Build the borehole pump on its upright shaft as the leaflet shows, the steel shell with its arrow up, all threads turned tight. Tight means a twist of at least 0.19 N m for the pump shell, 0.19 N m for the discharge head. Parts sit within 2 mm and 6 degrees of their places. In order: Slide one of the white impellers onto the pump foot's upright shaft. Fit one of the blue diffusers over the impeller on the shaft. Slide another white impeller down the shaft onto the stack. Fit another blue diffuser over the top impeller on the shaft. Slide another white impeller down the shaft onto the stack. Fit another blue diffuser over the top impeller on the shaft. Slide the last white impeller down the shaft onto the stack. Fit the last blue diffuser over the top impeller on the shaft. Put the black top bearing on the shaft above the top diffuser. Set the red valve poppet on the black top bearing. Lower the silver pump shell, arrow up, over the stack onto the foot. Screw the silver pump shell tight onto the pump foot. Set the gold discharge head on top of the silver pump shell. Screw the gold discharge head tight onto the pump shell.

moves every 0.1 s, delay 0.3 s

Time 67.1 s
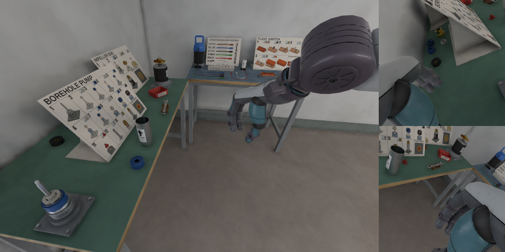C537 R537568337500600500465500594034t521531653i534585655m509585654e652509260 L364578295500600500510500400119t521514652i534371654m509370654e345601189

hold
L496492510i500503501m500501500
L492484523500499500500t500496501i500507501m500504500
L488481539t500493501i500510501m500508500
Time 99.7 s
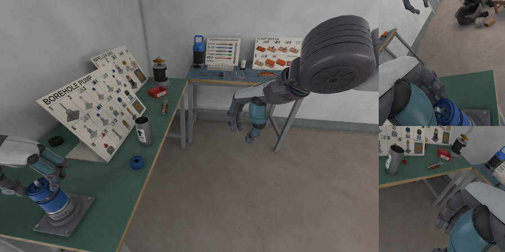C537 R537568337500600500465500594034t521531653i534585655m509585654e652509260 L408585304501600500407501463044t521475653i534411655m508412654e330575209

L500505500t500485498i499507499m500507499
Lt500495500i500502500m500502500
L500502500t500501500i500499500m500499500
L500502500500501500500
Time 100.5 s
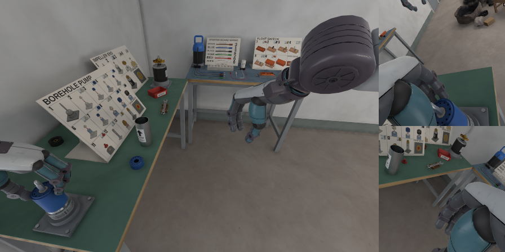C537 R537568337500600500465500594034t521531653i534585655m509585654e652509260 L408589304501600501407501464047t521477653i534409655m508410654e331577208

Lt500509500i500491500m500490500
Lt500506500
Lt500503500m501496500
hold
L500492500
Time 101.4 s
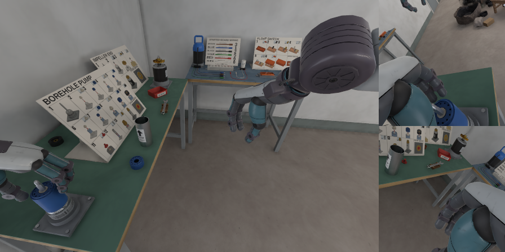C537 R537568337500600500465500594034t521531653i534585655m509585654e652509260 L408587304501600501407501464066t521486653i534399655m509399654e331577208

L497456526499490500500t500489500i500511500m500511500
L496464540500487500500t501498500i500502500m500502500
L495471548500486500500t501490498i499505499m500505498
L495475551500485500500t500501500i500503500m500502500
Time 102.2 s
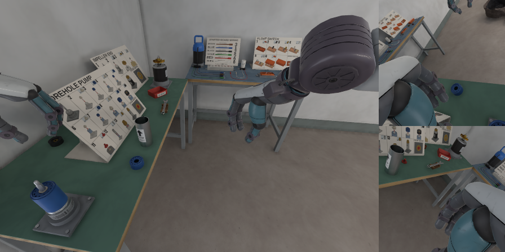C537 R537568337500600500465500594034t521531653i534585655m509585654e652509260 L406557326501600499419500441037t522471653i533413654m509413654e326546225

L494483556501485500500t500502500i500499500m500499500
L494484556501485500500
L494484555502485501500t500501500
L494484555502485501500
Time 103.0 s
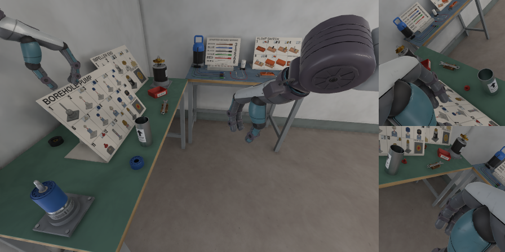C537 R537568337500600500465500594034t521531653i534585655m509585654e652509261 L403541370500600499449500414036t521470653i533414655m509413654e335504247

L494487556502485501500e530476536
L494487556502485501500e533478538
L493487556501485501500
L493487556501485501500
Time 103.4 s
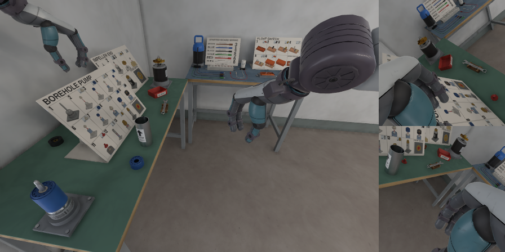C537 R537568337500600500465500594034t521531653i534585655m509585654e652509261 L401535392501600499468499405036t521470653i533414655m509413654e347491262

L493488557501485501500
L494489551502486502500
L496491540502489502500
L497495524502493501500
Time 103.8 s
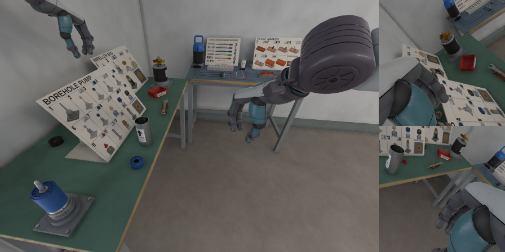C537 R537568337500600500465500594034t521531653i534585655m509585654e652509261 L399530415501600499487499401036t521470653i533414655m509413654e361483278

L497498511501497501500
hold
hold
hold
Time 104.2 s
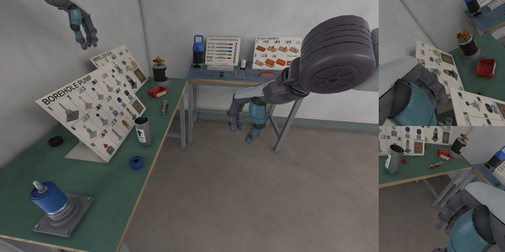C537 R537569337500600500465500594034t521531653i534585655m509585654e651509260 L398526429500600500501500400036t521470653i533414655m509413654e375481290

hold
hold
B501501500
B502506498
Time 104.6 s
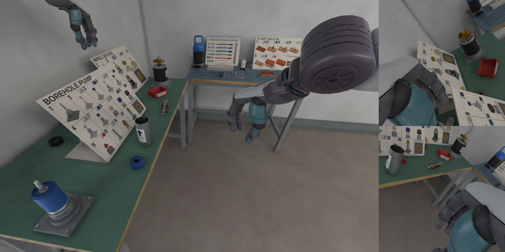C537 R537568337500600500465500594034t521531653i534585655m509585654e652509260 L398526429500600500501500400036t521470653i533414655m509413654e375481291

L500500500 B503513496
B505521494
B507527493
B508532491
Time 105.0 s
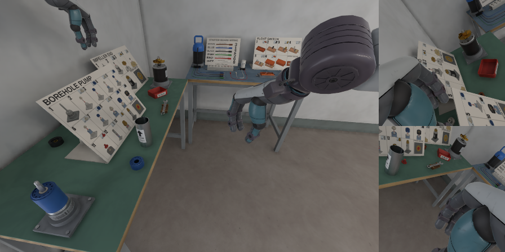C537 R537569337499600500465500594034t521531653i534585655m509585654e651509261 L398526429499600501501501400036t521470653i533414655m509413654e375481291

B509535490
B509536490
B509536490
B508534490
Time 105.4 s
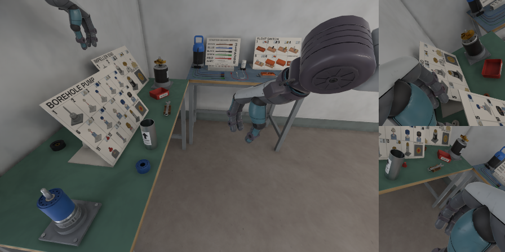C537 R537568337500600500465500594034t521531653i534585655m509585654e653509260 L398526429499600500501500400036t521470653i533414655m509413654e377481290

B508531491
B507527492
B505521494
B503514496
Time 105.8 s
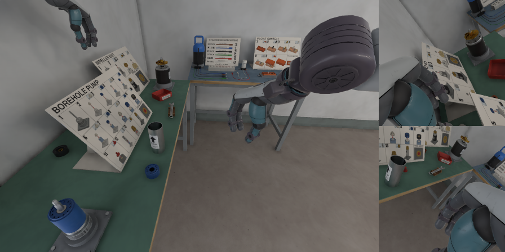C537 R537568337500600500465500594034t521531653i534585655m509585654e653509260 L398526429500600500501500400036t521470653i533414655m509413654e377481290

hold
hold
hold
hold
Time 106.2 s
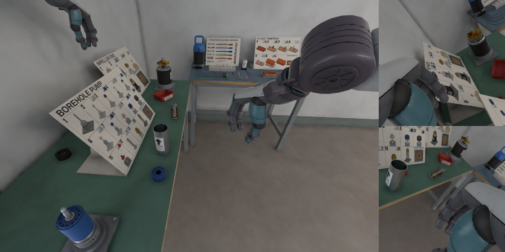C537 R537568337500600500465500594034t521531653i534585655m509585654e653509260 L398527429500600500501500400036t521470653i533414655m509413654e376481291

hold
hold
hold
hold
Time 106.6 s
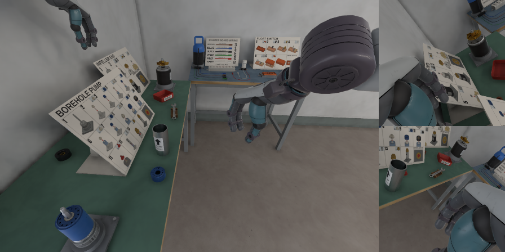C537 R537568337500600500465500594034t521531653i534585655m509585654e651509261 L398526429499600500501500400036t521470653i533414655m509413654e375481291

hold
L488508506500496500500
L474518512501491500500
L465533515501486500500
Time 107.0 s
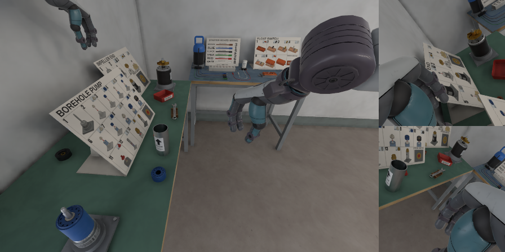C537 R537568337500600500465500594034t521531653i534585655m509585654e652509260 L398526429500600500501500400036t521470653i533414655m509413654e375481291

L466542513501484500500
L473551509501483501500
L480554505502482501500
L488557503502484501500e497514506
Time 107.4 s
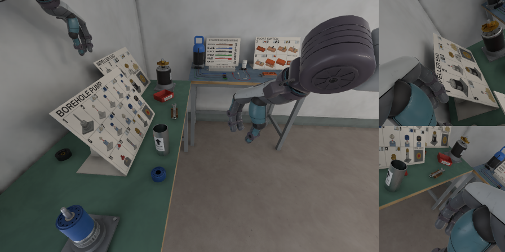C537 R537568337500600500465500594034t521531653i534585655m509585654e652509260 L388535434500600501514501401036t521470653i533414655m509413654e376484293

L491558503502487501500e497518508
L490559506502492501500
L489559510502499501500
L490557514502507501500
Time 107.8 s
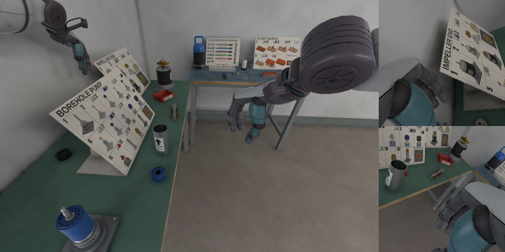C537 R537569337500600500465500594034t521531653i534585655m509585654e652509261 L380557436499600502536503407036t521470653i533414655m509413654e375489296

L492555517501514501500
L499553518501517501500
L505550517502517500500
L512542513502514500500
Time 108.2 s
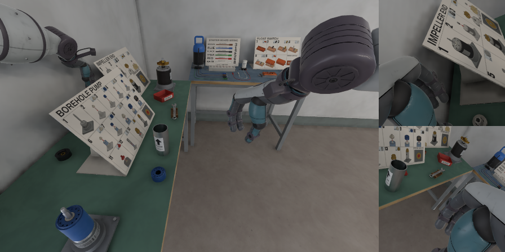C537 R537568337500600500465500594034t521531653i534585655m509585654e652509260 L376583442498600504532505405036t521470653i533414655m509413654e375503303

L514532509502509500500
L514525505502505500500
L510521503502503500500
L505514501
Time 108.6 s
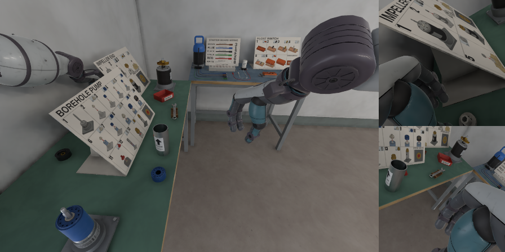C537 R537568337500600500465500594034t521531653i534585655m509585654e652509260 L380600447499600506514506401036t521470653i533414655m509413654e376517308

L502506501
hold
hold
hold
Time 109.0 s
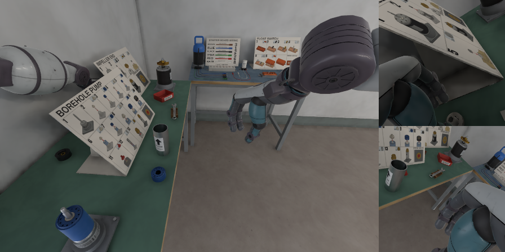C537 R537568337500600500465500594034t521531653i534585655m509585654e652509260 L383606448499600507511507401036t521470653i533414655m509413654e377520309

L500507499499500499500
L500514498t500498500i500501500m500501500
L500519498t500495500i500505500m500504500
L500516500t500492500i500508500m500508500
L500511500t500490500i500510500m500510500
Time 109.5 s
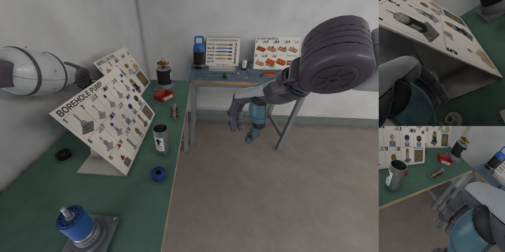C537 R537568337500600500465500594034t521531653i534585655m509585654e652509261 L383608448499600507511507401036t521470653i533414655m509413654e377521309

Lt500490500i500510500m500511500
Lt500495499i500503499m500502499
Lt500501500i500501500m500500501
Lt500502500m500502500
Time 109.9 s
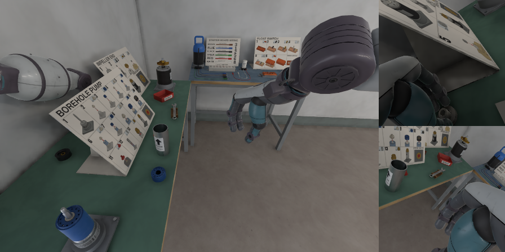C537 R537568337500600500465500594034t521531653i534585655m509585654e652509260 L383613448500600506511506401018t522461653i534423655m509422654e377524310

Lt500495499i500503500m500503500
Lt501484495i499508497m499507496
Lt500499500i500501500m500501500
L499497500t500497499i499503499m500503499
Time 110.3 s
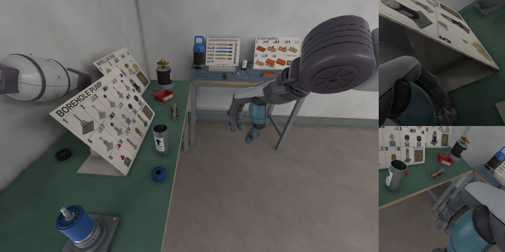C537 R537568337500600500465500594034t521531653i534585655m509585654e652509260 L383613448500600507511507401014t522460653i534425655m509426654e377524310

L496488500500499500500t502488496i499507498m500506498
L491476500500497500500t503477492i498512496m499511495
L483465499500494500500t502479492m499510496
L477458497500490500500t502480493
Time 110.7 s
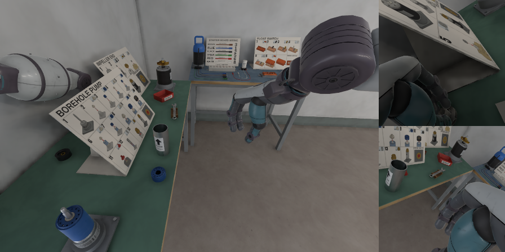C537 R537569337500600500465500594034t521531653i534585655m509585654e652509260 L383613448500600507511507401009t521457652i533427654m509428654e377524310

L478451492500488500500t502482494i498510496m500507497
L486447488500487500500t502484494
L496446483500487500500t502485495i498509497m500506497
L505447480500489500500t501486496m499506498
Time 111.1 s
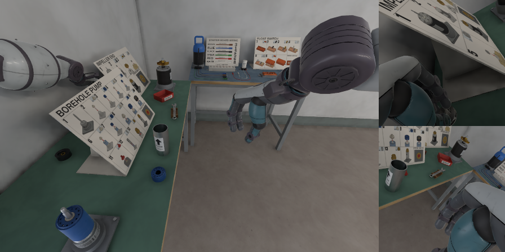C537 R537568337500600500465500594034t521531653i534585655m509585654e652509260 L375598447499600507521507403006t522455652i534428654m509429653e376518307

L513448478499491501500t501487496i498508498m499505498
L519450478499493501500
L525452479t501488496i498507497e503462482
L528454480499499500500t501490496i499507497m500504498
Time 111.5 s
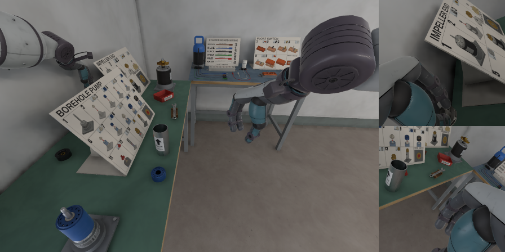C537 R537569337500600500465500594034t521531653i534585655m509585654e652509260 L375575439498600507538507408006t521455652i534428654m508429654e372498298

L531455482499501500500t501490497
L534457482499504500500
L538459484499507500500t502487496i498507498m500505498
L541462485499509499500t502486496i498508498
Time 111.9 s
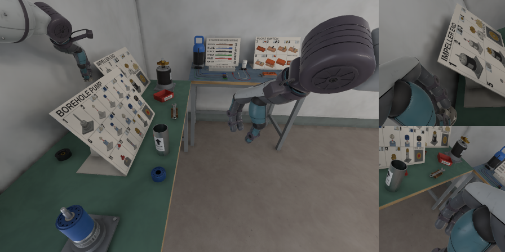C537 R537568337500600500465500594034t521531653i534585655m509585654e652509260 L385556431497600507541508409007t521456652i534428654m508429653e373484291

L544466487499511499500
L548472487499513500500
L551479488499515500500t501488496e497501498
L554487487499515500500t501489496i499507497m500504498e496505500
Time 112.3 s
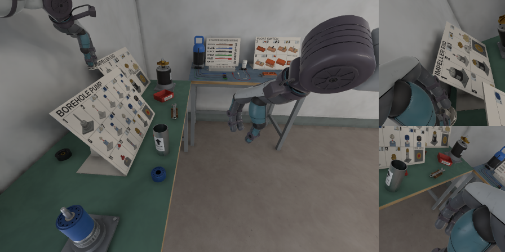C537 R537568337500600500465500594034t521531653i534585655m509585654e652509261 L401540424498600507530507405007t521455652i534428655m508429654e373476286

L553497486499514499500t501490497m500504499
L553505484499513499500t501491497m500503499
L552513481500512499500t501489497m500504499
L550520478500510499500m500504498
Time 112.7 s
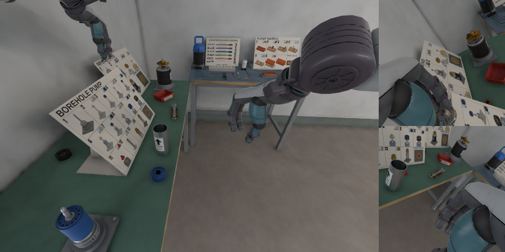C537 R537568337500600500465500594034t521531653i534585655m509585654e652509260 L419534419498600507513507401007t521456652i534428654m509429654e373476285

L545527476500507499500
L540531474499505499500e495509503
L534534470499504499500e490515503
L526537467500504499500t502490497e489513500
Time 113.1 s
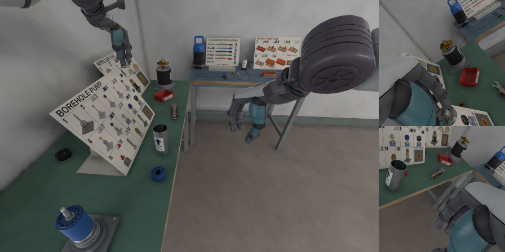C537 R537568337500600500465500594034t521531653i534585655m509585654e652509261 L440540411500600507498507400007t521456652i534428654m509429654e374475285

L517539464500503499500e488509495
L509536464500503500500
L501528470499502500500
L496518479499502499500
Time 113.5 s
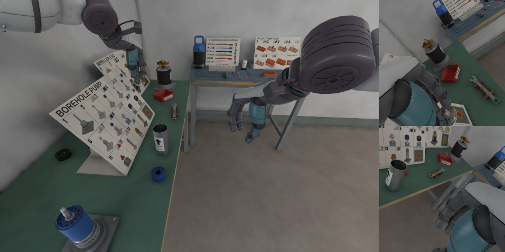C537 R537569337500600500465500594034t521531653i534585655m509585654e652509260 L452554398500600507492507401007t521456652i534428654m509429654e372478285

L496509490
L497504497
hold
hold
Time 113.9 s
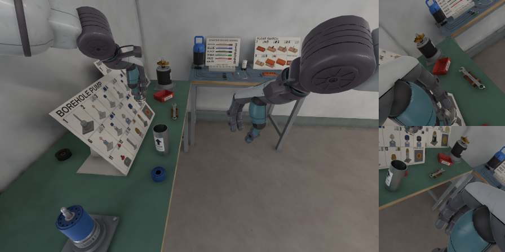C537 R537568337500600500465500594034t521531653i534585655m509585654e652509260 L452564388501600507490507401007t521456652i534428654m509429654e366481282

hold
B499498501
B497495505
B494489509
